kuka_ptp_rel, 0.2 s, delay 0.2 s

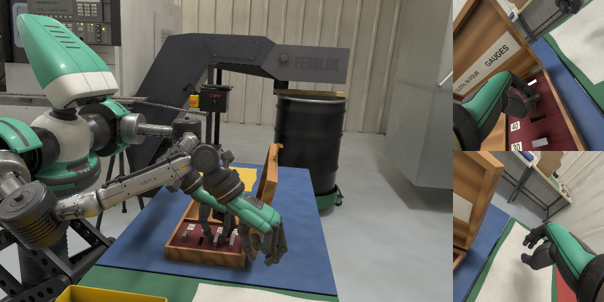R joints 94 34 -55 68 56 -76 21, 730 -224 961, 5 1 -100, 100 9 5, 17, tips 15 31 124, 24 62 125, 6 63 125, -10 40 66, -22 39 59. L joints 106 8 -89 85 51 -93 91, 590 -68 892, 6 1 -100, -96 -26 -6, 11, tips 15 -32 124, 25 -56 126, 6 -58 125, -10 -42 56, -22 -42 51. Torso joints 154. Base. Camera 843 -851 1344, -28 92 -27, 95 31 5

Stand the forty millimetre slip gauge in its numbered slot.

R: GRIP(16.3)
L: GRIP(18.6)
L: SET_ring({ring_x 0.1, ring_y 0.4, ring_z 3.4})
L: SET_little({little_x 0.8, little_y 0.9, little_z 2.2})
